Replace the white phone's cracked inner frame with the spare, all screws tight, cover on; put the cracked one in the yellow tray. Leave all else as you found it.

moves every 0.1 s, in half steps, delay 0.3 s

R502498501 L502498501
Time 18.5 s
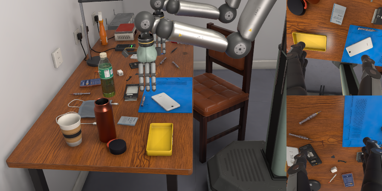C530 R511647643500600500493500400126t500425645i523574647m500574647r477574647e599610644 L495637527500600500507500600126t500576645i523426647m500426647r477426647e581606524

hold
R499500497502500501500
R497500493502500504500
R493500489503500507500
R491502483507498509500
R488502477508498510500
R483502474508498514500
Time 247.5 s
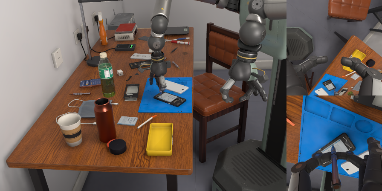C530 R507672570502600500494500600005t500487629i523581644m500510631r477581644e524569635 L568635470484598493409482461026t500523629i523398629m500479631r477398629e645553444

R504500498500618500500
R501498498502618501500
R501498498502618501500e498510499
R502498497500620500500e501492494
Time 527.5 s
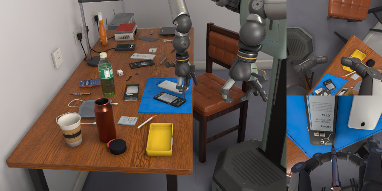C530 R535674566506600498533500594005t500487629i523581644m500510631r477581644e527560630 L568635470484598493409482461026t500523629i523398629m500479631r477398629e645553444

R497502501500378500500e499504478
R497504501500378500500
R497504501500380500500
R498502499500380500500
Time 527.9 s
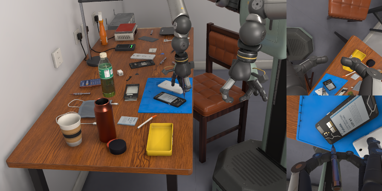C530 R534674567505600503447500585005t500487629i523581644m500510631r477581644e527560626 L568635470484598493409482461026t500523629i523398629m500479631r477398629e645553444

R499502497500388500500
R500502500500428500500
R501502503500472500500
hold
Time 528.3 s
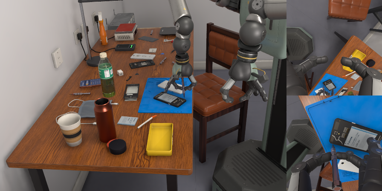C530 R533674566501600506401500513005t500487629i523581644m500510631r477581644e529556621 L568635470484598493409482461026t500523629i523398629m500479631r477398629e645553444

hold
R501494503
R501486503500508500500
R501488503500548500500e499500509
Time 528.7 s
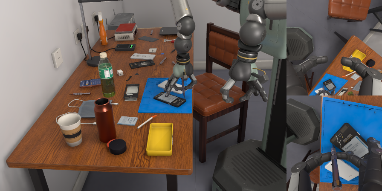C530 R533674566499600506400500492005t500487629i523581644m500510631r477581644e529555620 L568635470484598493409482461026t500523629i523398629m500479631r477398629e645553444

R502494504500594500500e493514517
R504498505500614500500
R504498505500618500500
R504500505500620500500
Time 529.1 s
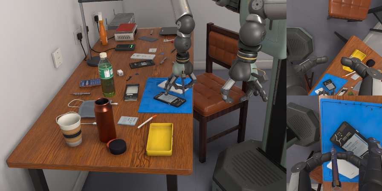C530 R533672566501600506401500516005t500487629i523581644m500510631r477581644e529556622 L568635470484598493409483461026t500523629i523398629m500479631r477398629e645553444

R504500505502618501500e489524526
R505498503502618501500
R507498500499618502500
R506500501499620502500e494524522
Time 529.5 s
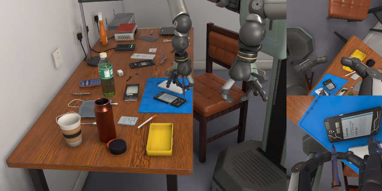C530 R534672567506600503451500587005t500487629i523581644m500510631r477581644e526562629 L568635470484598493409482461026t500523629i523398629m500479631r477398629e645553444

R504500500502618501500
R504498498500618500500
R504500498500620500500
R504498498500618500500e497516505
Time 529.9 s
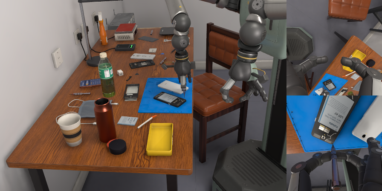C530 R535672567505600497546500589005t500487629i523581644m500510631r477581644e524567634 L568635470484598493409482461026t500523629i523398629m500479631r477398629e645553444

R504498498500620500500
R501498498502620501500
R499500497500618500500e497512493
R499500497500618500500
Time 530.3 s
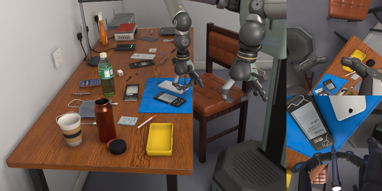C530 R535672566502600494595500530005t500487629i523581644m500510631r477581644e523571637 L568635470484598493409483461026t500523629i523398629m500479631r477398629e645553444

R499498497500618500500
R498498499502618501500e501488475
R497498501502620501500e502482473
R497498501500620500500e504478477
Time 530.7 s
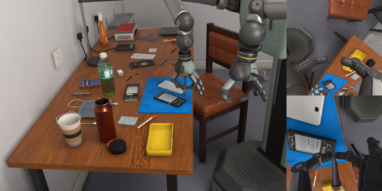C530 R535672565496600495577500436005t500487629i523581644m500510631r477581644e523574635 L568635470484598493409483461026t500523629i523398629m500479631r477398629e645553444

R497500501500618500500e503486479
R496498502500618500500e504488477
R497498505500620500500e504488481
R497498505499618502500
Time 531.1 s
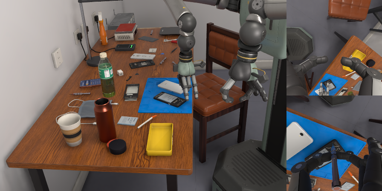C530 R534672565494600499510500400005t500487629i523581644m500510631r477581644e524570629 L568635470484598493409483461026t500523629i523398629m500479631r477398629e645553444

R499498506501610503500e497510498
R501500505500570500500
hold
R502498501500504500500
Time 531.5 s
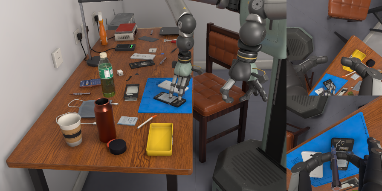C530 R533672565496600505423500437005t500487629i523581644m500510631r477581644e524569627 L568635470484598493409483461026t500523629i523398629m500479631r477398629e645553444

hold
hold
R501508503
R501516503
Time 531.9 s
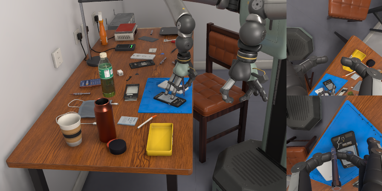C530 R533672566497600505416500446005t500487629i523581644m500510631r477581644e524570627 L568635470484598493409483461026t500523629i523398629m500479631r477398629e645553444

R502512501
R502502501498490499500
R503504502498450499500
R504504500500406500500e503484499
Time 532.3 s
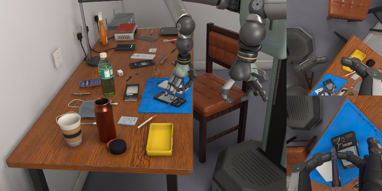C530 R533674565497600505416500446005t500487629i523581644m500510631r477581644e523571627 L568635470484598493409482461026t500523629i523398629m500479631r477398629e645553444

R505502499500386500500
R505502499500380500500
R504504500498380499500e504488505
R505502503498378499500
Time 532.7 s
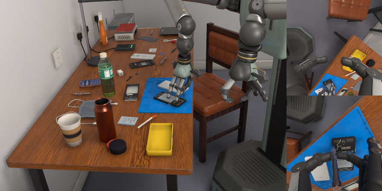C530 R534674565495600503449500414005t500487629i523581644m500510631r477581644e524568627 L568635470484598493409483461026t500523629i523398629m500479631r477398629e645553444

R507502504498380499500
R505504503500380500500e504486509
R505502503500380500500
R506502506500380500500e504488505
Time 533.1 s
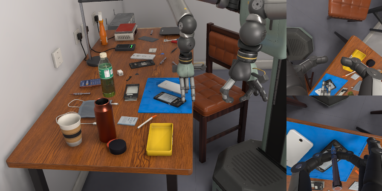C530 R534674565494600498536500407005t500487629i523581644m500510631r477581644e525565629 L568635470484598493409482461026t500523629i523398629m500479631r477398629e645553444

R505504508498380499500e505488503
R503502507499380497500e505482503
R502502508501380498500
R501504505500380500500
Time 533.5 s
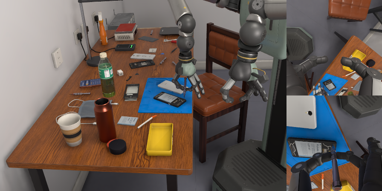C530 R535674565498600495595501469005t500487629i523581644m500510631r477581644e526561631 L568635470484598493409482461026t500523629i523398629m500479631r477398629e645553444

R501502505498380499500e507484488
R500502507498380499500e503492490
R499504506498380499500e495512497
R497504505500380500500e489526498
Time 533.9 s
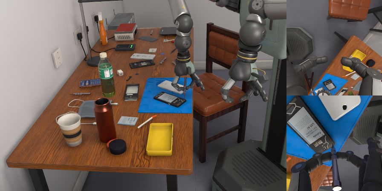C530 R536674566503600495584500554005t500487629i523581644m500510630r477581644e527558629 L568635470484598493409482461026t500523629i523398629m500479631r477398629e645553444

R497502505500380500500e491528492
R498504503500380500500
R498502503500380500500e502498478
R499502502500380500500e502500478
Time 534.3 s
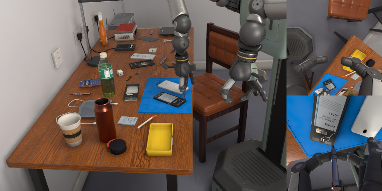C530 R535674567506600500499500600005t500487629i523581644m500510631r477581644e526561629 L568635470484598493409482461026t500523629i523398629m500479631r477398629e645553444

R497504501500380500500
R497504501500380500500
R498502499500380500500
R498502499501390498500
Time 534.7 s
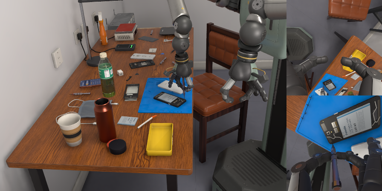C530 R534674567503600504422500562005t500487629i523581644m500510631r477581644e527559625 L568635470484598493409483461026t500523629i523398629m500479631r477398629e645553444

R500502500501430498500
R502502501500472500500
hold
hold
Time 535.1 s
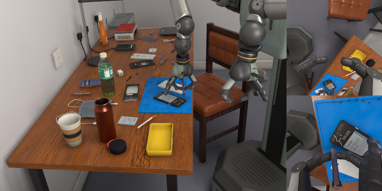C530 R533674566500600506400500497005t500487629i523581644m500510631r477581644e529555620 L568635470484598493409482461026t500523629i523398629m500479631r477398629e645553444

hold
R501494503
R501486503500510500500
R500488504500550500500e498500511
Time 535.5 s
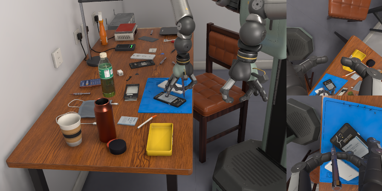C530 R533674566499600506400500491005t500487629i523581644m500510631r477581644e529555620 L568635470484598493409482461026t500523629i523398629m500479631r477398629e645553444

R501494505499594502500e492514518
R504498505499614502500
R504500505500618500500
R504500505500618500500
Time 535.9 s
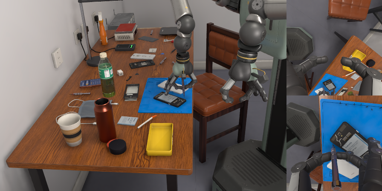C530 R533672566501600506404500527005t500487629i523581644m500510631r477581644e529556623 L568635470484598493409482461026t500523629i523398629m500479631r477398629e645553444

R505498503500620500500e490526524
R506498501500618500500
R506498501500618500500
R506500501502620501500e492524521
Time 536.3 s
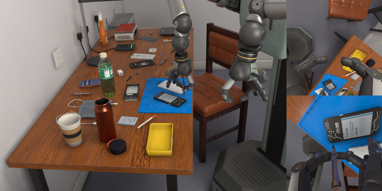C530 R534672567505600502461500592005t500487629i523581644m500510631r477581644e526562629 L568635470484598493409483461026t500523629i523398629m500479631r477398629e645553444

R504500500502620501500
R505498499500618500500e496518514
R504500498500618500500
R504498498500618500500
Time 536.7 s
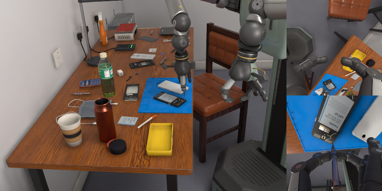C530 R535672567505600498537500593005t500487629i523581644m500510631r477581644e524567634 L568635470484598493409482461026t500523629i523398629m500479631r477398629e645553444

R501498498502618501500e496518500
R501500498502618501500
R502500497500618500500e498510492
R499500497500618500500
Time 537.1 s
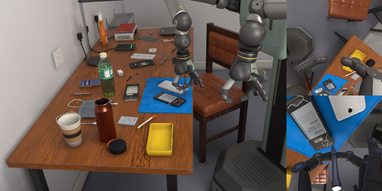C530 R535672566502600494595500530005t500487629i523581644m500510631r477581644e523571636 L568635470484598493409483461026t500523629i523398629m500479631r477398629e645553444

R497498498501618503500
R497498501502620501500e501488479
R498498499500620500500
R497498501500620500500e504480477
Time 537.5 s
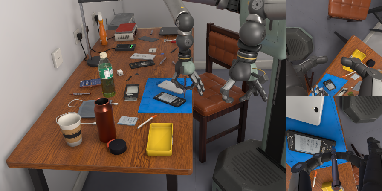C530 R535672565496600496577500436005t500487629i523581644m500510631r477581644e523574634 L568635470484598493409482461026t500523629i523398629m500479631r477398629e645553444

R498500503500618500500e504482477
R496496502499616502500
R498498503500620500500e503494483
R497500505500620500500e504490486
